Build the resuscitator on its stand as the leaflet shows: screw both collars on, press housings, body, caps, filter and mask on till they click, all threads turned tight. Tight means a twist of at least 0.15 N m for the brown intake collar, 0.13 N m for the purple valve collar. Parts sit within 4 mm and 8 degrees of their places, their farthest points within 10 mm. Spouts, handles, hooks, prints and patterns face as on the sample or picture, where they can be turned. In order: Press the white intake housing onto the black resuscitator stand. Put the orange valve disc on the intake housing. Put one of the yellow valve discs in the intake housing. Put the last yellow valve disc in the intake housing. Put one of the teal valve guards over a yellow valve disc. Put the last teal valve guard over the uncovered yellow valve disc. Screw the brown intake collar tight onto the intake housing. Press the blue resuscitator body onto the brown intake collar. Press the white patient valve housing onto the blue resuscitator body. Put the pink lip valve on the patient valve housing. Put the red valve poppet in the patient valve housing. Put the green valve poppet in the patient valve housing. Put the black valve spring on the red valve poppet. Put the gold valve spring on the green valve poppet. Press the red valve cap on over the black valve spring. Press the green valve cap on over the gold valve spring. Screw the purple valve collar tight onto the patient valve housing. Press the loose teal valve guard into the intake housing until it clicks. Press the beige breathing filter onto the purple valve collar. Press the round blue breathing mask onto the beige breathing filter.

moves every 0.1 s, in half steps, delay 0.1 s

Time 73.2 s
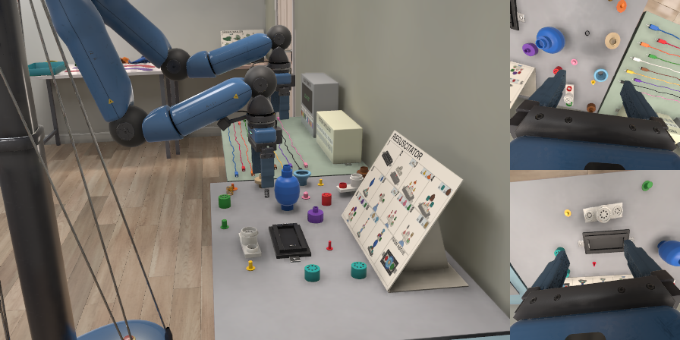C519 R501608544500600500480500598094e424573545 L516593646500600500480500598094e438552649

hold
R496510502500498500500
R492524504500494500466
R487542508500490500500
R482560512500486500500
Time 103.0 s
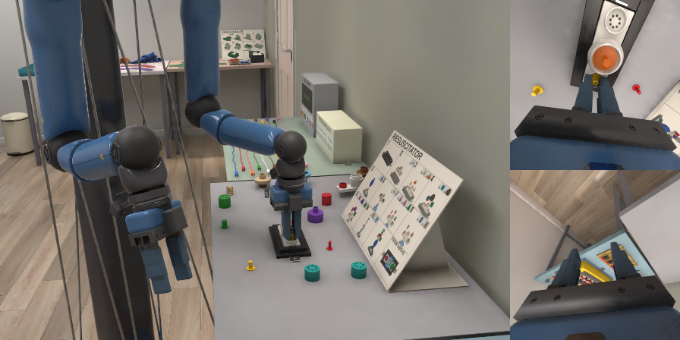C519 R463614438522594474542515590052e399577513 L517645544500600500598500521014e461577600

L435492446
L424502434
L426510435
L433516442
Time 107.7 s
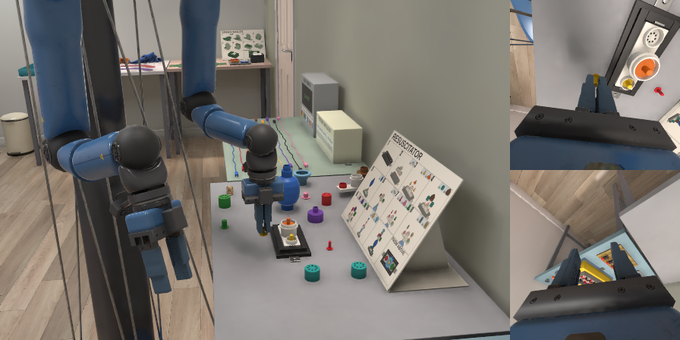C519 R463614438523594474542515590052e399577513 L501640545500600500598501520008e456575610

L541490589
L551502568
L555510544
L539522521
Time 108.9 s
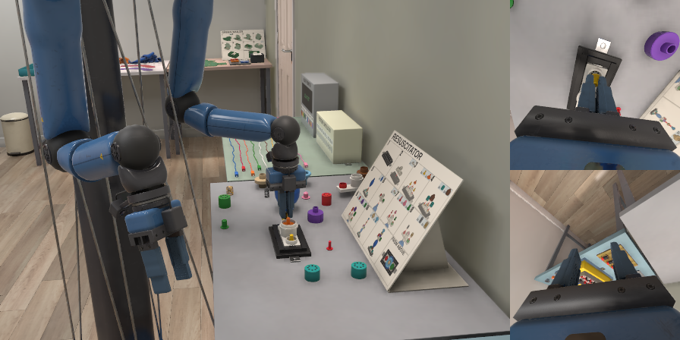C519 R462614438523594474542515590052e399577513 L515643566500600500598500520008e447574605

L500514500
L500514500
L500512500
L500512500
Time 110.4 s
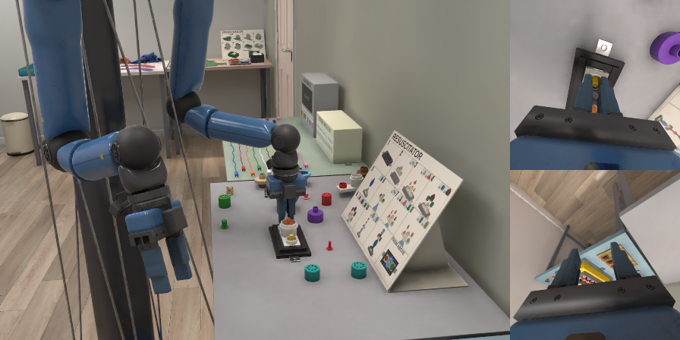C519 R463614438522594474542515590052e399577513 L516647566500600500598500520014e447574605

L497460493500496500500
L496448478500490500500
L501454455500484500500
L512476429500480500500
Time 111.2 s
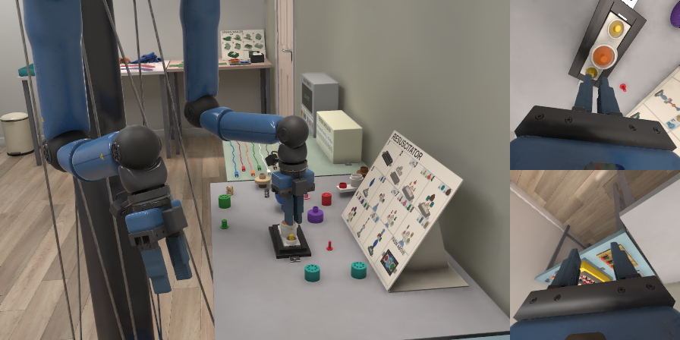C519 R463614438522594474542515590052e399577513 L520638543500600500591500542014e461577600

L521520408498474499500
L521520408498474499500
L520518417499478502500
L518516427499482502500
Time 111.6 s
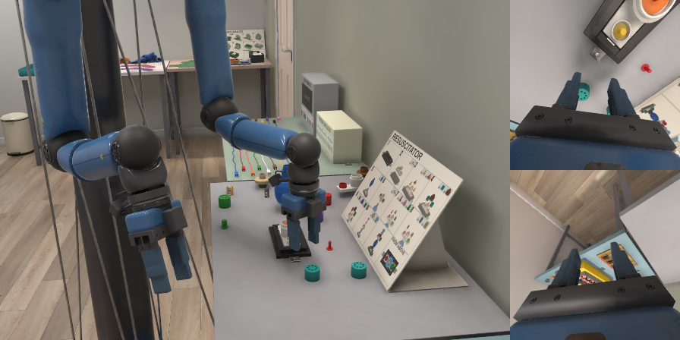C519 R463614438522594474542515590052e399577513 L524643522500600501581499558047e473577586

L514516444498486499500
L509516462498490499500
L505512479
L501504491500498500500
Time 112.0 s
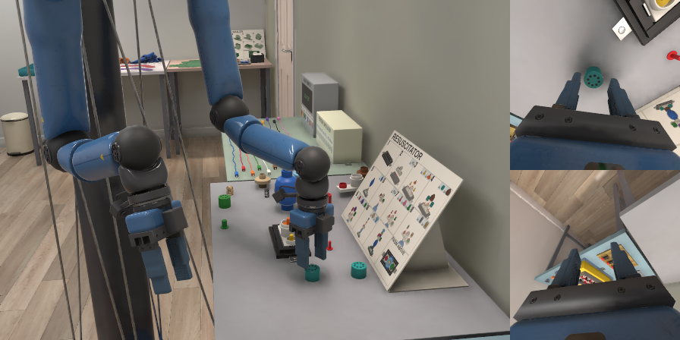C519 R463614438522594474542515590052e399577513 L527647511500600500575500566047e481574575

hold
hold
L501514503
L501528503
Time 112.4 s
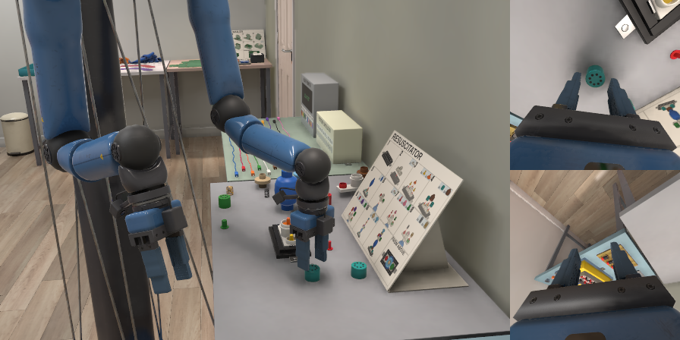C519 R463614438522594474542515590052e399577513 L527647510500600500575500566047e481574574

L500532500
L500528500
L500518500
hold
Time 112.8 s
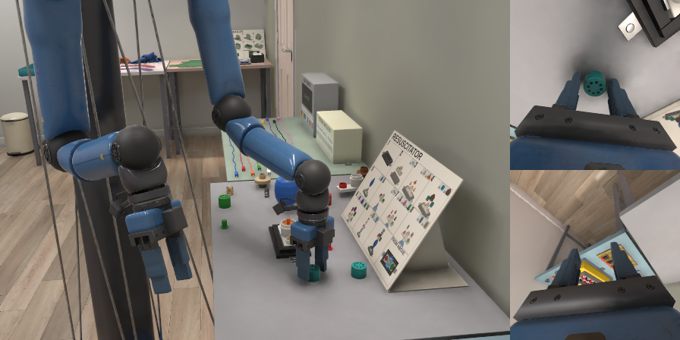C519 R463614438522594474542515590052e399577513 L527654511500600501575500566047e482574573

L500500500
L500500500498500499460
L500500500500500500460
L500500500500500500460
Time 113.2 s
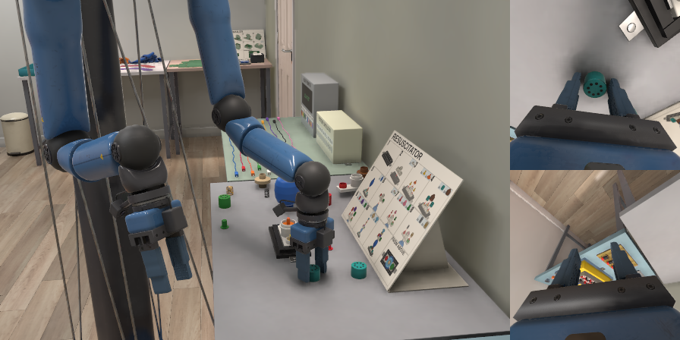C519 R463614438522594474542515590052e399577513 L527655511500600500575500566047e482574573

hold
L499500502500500500465
hold
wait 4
L497486508500504500500
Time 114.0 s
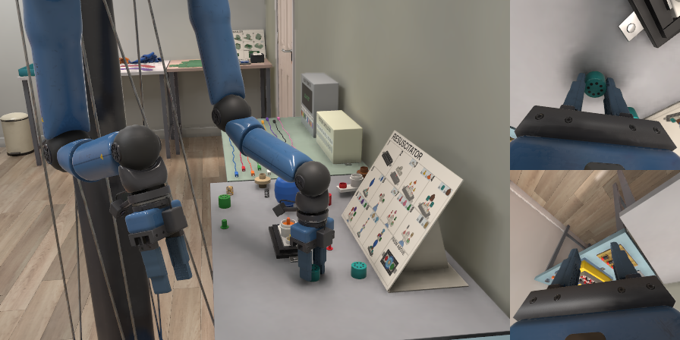C519 R463614438522594474542515590052e399577513 L527654511500600500575500566034e482574573

L495474518500510500500
L491470535500518500500
L485468550500526500500
L482462563500532500500
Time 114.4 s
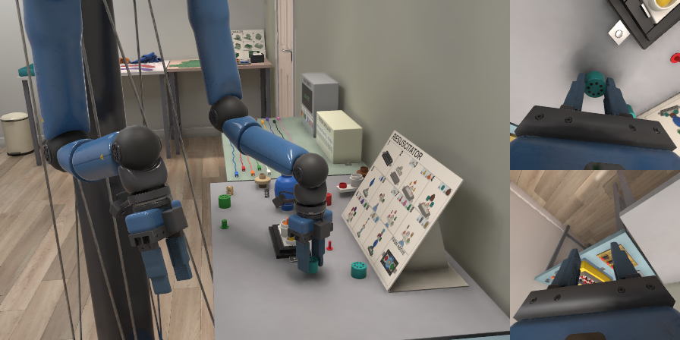C519 R463614438522594474542515590052e399577513 L526650515500600500580500560034e479575578

L479458570500536500500
L478462575500536500500
L479470578502536501500
L481476571502534501500
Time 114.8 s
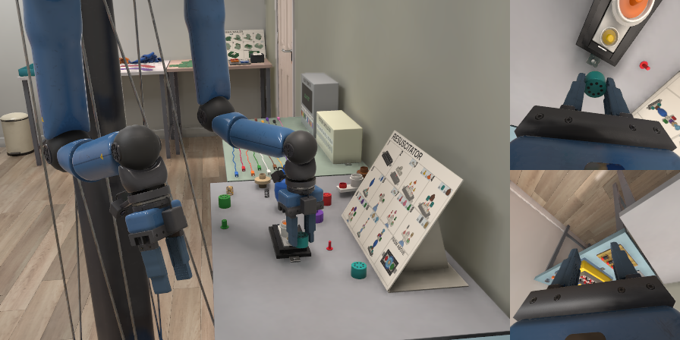C519 R463614438523594474542515590052e399577513 L522641530500600499593500537034e470577591

L483484561500528500500
L487498540501520498500
L494510523503512499500
L498508511
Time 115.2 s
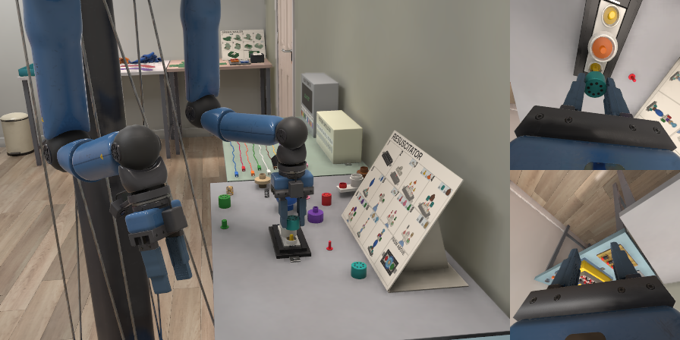C519 R463614438523594474542515590052e399577513 L518638543500600499599500517034e461577600

hold
L500500500
hold
hold
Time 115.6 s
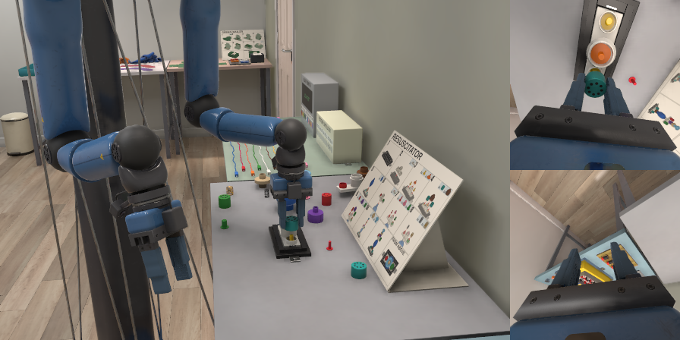C519 R463614438522594474542515590052e399577513 L518639544500600500599500515034e461577600

L500504500
L500508500
L500514500500502500500
L500520500
L500524500
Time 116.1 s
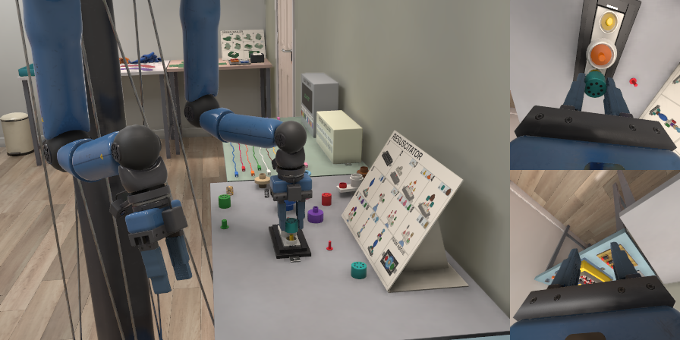C519 R463614438522594474542515590052e399577513 L518641544500600500599500514034e461577600

L498526499
L498524499
L500524500
L500524500
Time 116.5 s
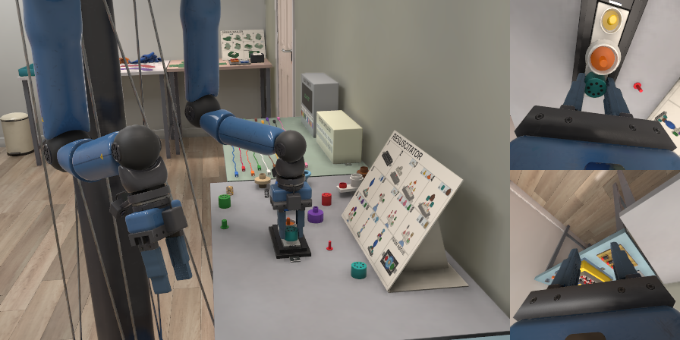C519 R463614438522594474542515590052e399577513 L517647544500600500599500514034e461577600

L500524500
L499532502
L499542502
L499542502
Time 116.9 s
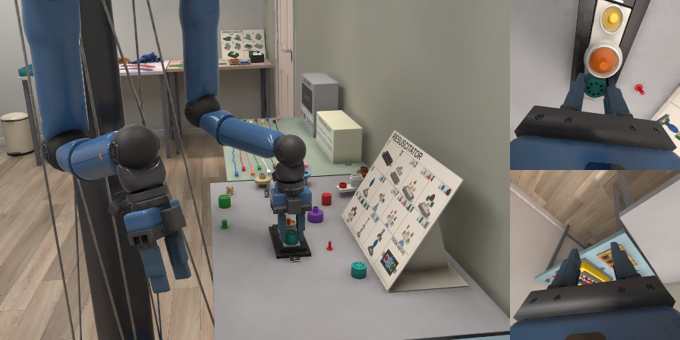C519 R462614438523594473542515590052e399576513 L518649544501600500599499514034e462577599

hold
hold
hold
L498520503
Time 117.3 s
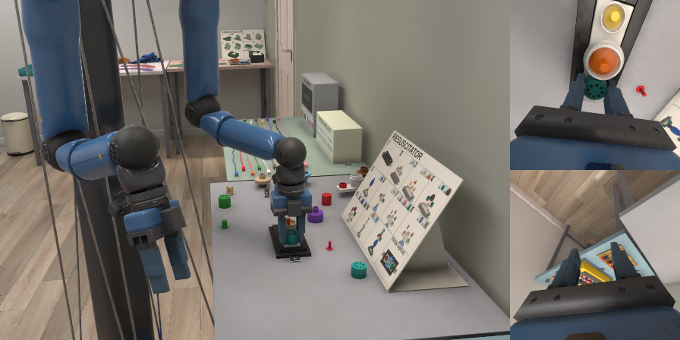C519 R462614438523594474542515590052e399576513 L518650544500600500599500514034e462577599

L498510503
L499502502
L499498502
L499496502
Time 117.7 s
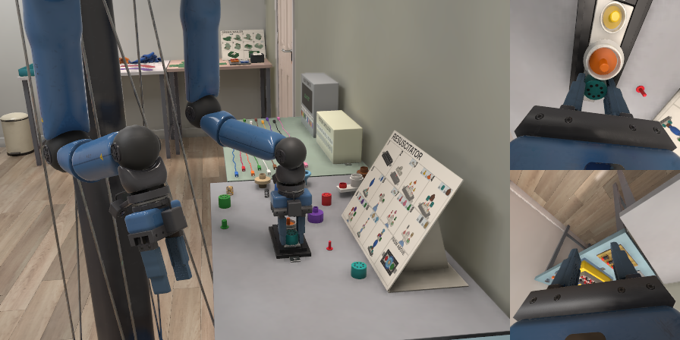C519 R463614438522594474542515590052e399577513 L518650544500600500599500514034e461577599

hold
hold
hold
L499496502500500500510
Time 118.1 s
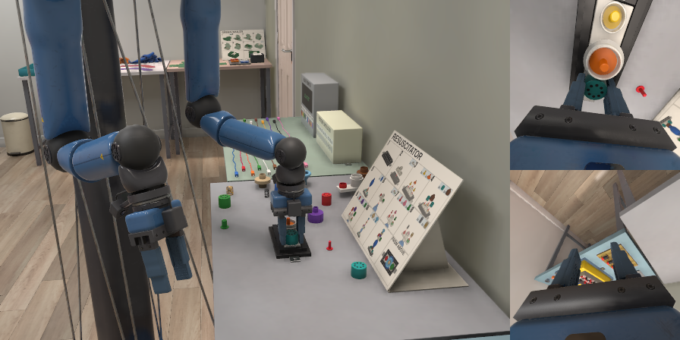C519 R463614438522594474542515590052e399577513 L518650544500600500599500514034e461577599

L499496502500500500506
hold
hold
hold
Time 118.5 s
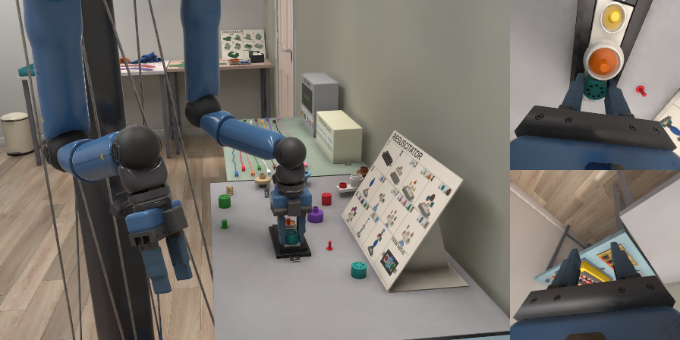C519 R463614438522594474542515590052e399577513 L518650544500600500599500514040e461577599

hold
L500498500
L500484500
L502468497
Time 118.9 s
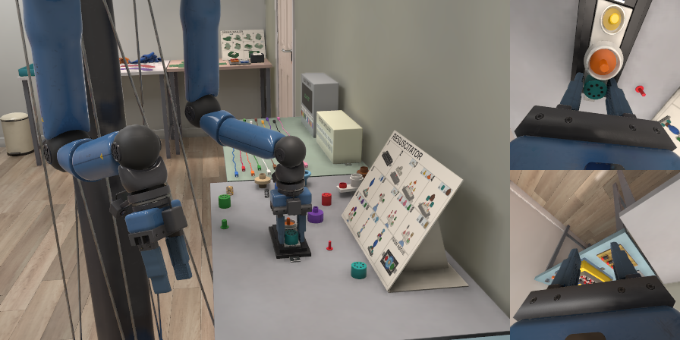C519 R463614438522594474542515590052e399576513 L517649544500600500599500514040e461577600

L515462486500498500500
L529462471500498500507
L550476452500498500500
L567494437502496501500
